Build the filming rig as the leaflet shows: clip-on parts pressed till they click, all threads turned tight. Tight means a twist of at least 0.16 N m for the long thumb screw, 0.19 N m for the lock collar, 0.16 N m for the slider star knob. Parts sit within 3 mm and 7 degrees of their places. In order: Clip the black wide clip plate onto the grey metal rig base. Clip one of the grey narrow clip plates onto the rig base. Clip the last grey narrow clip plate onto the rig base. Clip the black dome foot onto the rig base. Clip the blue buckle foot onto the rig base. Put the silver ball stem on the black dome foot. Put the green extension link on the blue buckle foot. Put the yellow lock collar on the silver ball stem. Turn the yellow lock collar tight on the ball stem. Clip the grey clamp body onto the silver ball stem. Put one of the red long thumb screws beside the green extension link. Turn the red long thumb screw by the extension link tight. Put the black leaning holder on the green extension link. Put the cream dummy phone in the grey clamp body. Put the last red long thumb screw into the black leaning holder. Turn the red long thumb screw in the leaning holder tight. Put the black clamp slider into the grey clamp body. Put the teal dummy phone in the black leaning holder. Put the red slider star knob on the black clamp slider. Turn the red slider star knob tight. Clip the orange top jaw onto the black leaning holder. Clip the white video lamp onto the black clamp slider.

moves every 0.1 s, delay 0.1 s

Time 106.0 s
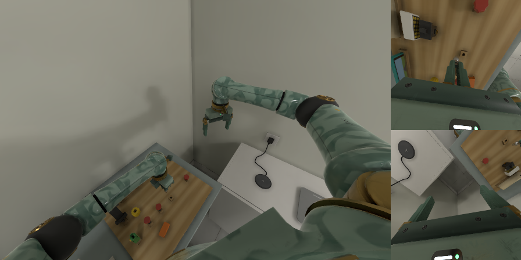C541 R525606369499600500407499462110e585552328 L459659325501600500581499441007e423591264

L446486497500495500500
L445493485500495500500
L445498478499495500500
L445500476499495501500
L446500476500495500500
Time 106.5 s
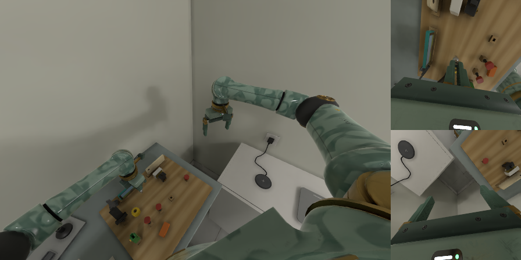C541 R525606369499600500407499462110e585552328 L429654320500600500586500449007e403587256

L447500476500495500500
L446500475499495500500
L445500475499495500500
L446500476500494500500
L446499476500494501500
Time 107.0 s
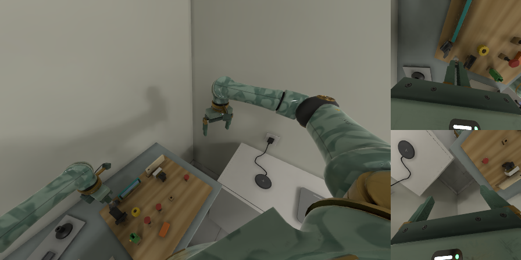C541 R525606369499600500407499462110e585552328 L399654307501600500591499458007e386584239

L446498475500495501500
L447499475500495500500
L446500475501495500500
L446500476501495501500
L451501477500495501500
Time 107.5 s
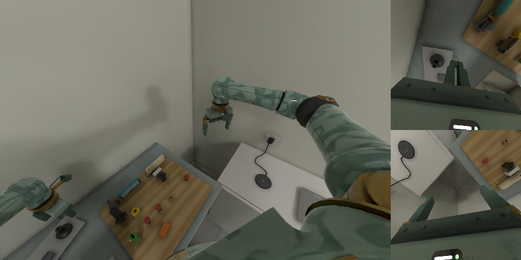C541 R525606369499600500407499462110e585552328 L369654293500600501595500468007e377578225

L457502480499496500500
L470507487
L483510493500499501500
L493507497
L499502499
